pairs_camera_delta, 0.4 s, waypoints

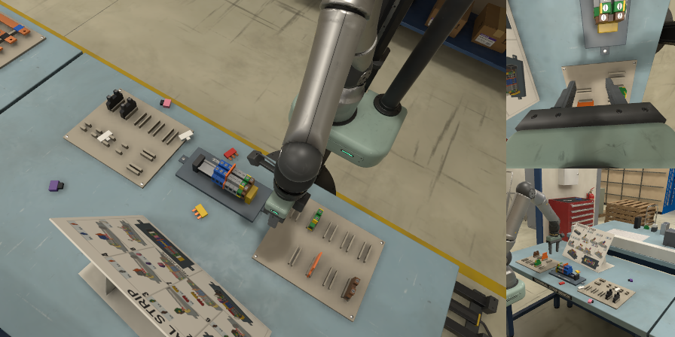R 61 99 788, -9 51 86, 51 -71 48, 56. Base. Camera 840, 12 -50 -86

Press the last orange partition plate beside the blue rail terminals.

position x=+88 y=+90 z=-21 rotation rx=-0.9 ry=+0.6 rz=-0.5
